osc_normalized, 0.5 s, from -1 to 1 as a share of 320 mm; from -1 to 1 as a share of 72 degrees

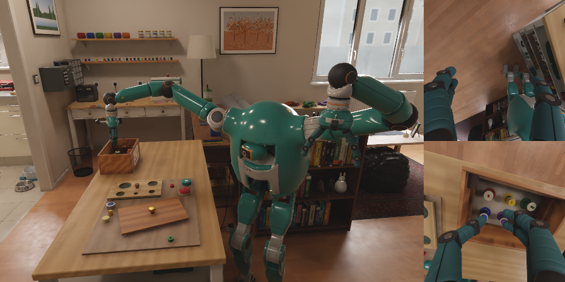R 300 -749 155, 1 -4 -100, -62 -78 3, 28, tips 0 -23 146, 12 22 147, -12 22 147. L 425 324 335, 0 0 -100, 0 -100 0, 126, tips 0 75 145, 12 -74 147, -12 -74 147. Base. Camera 1255 387 662, -82 -46 -34, -49 87 -1

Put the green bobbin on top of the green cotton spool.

[0.222, 0.398, -0.036, 0.007, 0.009, -0.056, 0.55, 0.000, 0.000, 0.000, 0.000, 0.000, 0.000, 0.000, 0.000, 0.000, 0.000, 0.000, 0.000, 0.000, 0.000, 0.000, -1.00, 0.000, 0.000, 0.000, 0.000, 0.000, 0.000, 0.000, 0.000, 0.000, 0.000, 0.000, 0.000]
